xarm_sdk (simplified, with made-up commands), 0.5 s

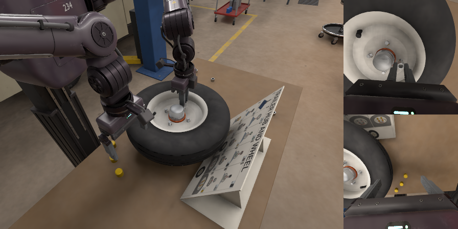R 396 -179 249, -1 1 -100, -25 -97 -1, 110. L 471 99 178, 1 1 -100, 14 99 1, 18. Base. Camera 624 -442 664, -25 66 -71, 95 32 -4
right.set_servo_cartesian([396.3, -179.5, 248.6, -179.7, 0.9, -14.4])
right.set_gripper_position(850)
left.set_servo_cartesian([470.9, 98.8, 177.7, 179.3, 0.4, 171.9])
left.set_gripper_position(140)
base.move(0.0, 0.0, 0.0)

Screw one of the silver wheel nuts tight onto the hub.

right.set_servo_cartesian([396.1, -179.3, 248.7, -179.8, 0.9, -14.4])
left.set_servo_cartesian([471.6, 99.4, 168.4, 179.3, 0.4, 171.9])
left.set_gripper_position(66)
